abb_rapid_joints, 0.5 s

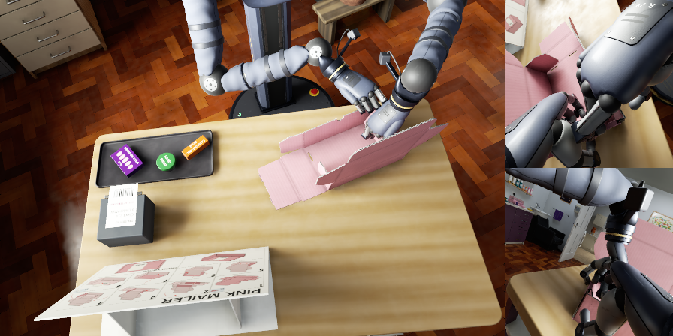R joints 31 10 -66 109 -17 -60 65, 492 131 57, 41 39 -82, 82 23 52, 30, tips 16 16 107, 16 79 107, 6 43 74, -10 40 66, -21 39 60. L joints 61 29 -61 83 71 -87 -32, 549 132 35, -7 37 -93, -18 91 37, 21, tips 15 -22 107, 17 -70 104, 6 -45 63, -10 -42 56, -22 -42 51. Torso joints 706. Camera 1003 -280 943, -45 4 -89, 28 95 -10
T_ROB_R: MoveAbsJ [30.6,10.1,-65.5,108.7,-16.5,-60.1,65.2], vmax, fine, tool0;
T_ROB_R: g_MoveTo 29.7;
T_ROB_R: Set_thumb [15.9,16.4,106.9];
T_ROB_R: Set_index [15.9,78.7,107.0];
T_ROB_R: Set_middle [6.0,43.5,74.4];
T_ROB_R: Set_ring [-10.0,40.2,65.8];
T_ROB_R: Set_little [-21.4,39.1,59.5];
T_ROB_L: MoveAbsJ [61.1,28.6,-61.3,83.1,71.3,-86.8,-32.4], vmax, fine, tool0;
T_ROB_L: g_MoveTo 20.5;
T_ROB_L: Set_thumb [14.6,-21.7,106.9];
T_ROB_L: Set_index [17.5,-69.7,104.1];
T_ROB_L: Set_middle [6.3,-44.8,63.3];
T_ROB_L: Set_ring [-10.4,-42.5,56.4];
T_ROB_L: Set_little [-22.0,-42.0,51.1];
Set_torso [706.2];

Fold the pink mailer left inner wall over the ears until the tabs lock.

T_ROB_R: MoveAbsJ [30.3,10.0,-65.9,105.8,-14.5,-59.9,65.2], vmax, fine, tool0;
T_ROB_R: g_MoveTo 14.8;
T_ROB_R: Set_thumb [15.8,16.2,106.8];
T_ROB_R: Set_index [16.9,62.8,108.1];
T_ROB_R: Set_middle [6.1,43.5,74.0];
T_ROB_R: Set_ring [-9.9,40.1,65.4];
T_ROB_R: Set_little [-21.1,39.4,58.9];
T_ROB_L: MoveAbsJ [60.9,28.6,-61.3,81.5,71.4,-86.4,-33.9], vmax, fine, tool0;
T_ROB_L: g_MoveTo 0.4;
T_ROB_L: Set_thumb [18.5,-43.5,98.9];
T_ROB_L: Set_index [20.4,-52.7,99.8];
T_ROB_L: Set_middle [6.4,-43.8,67.1];
T_ROB_L: Set_ring [-10.3,-40.6,59.9];
T_ROB_L: Set_little [-20.6,-40.2,55.3];
Set_torso [704.9];
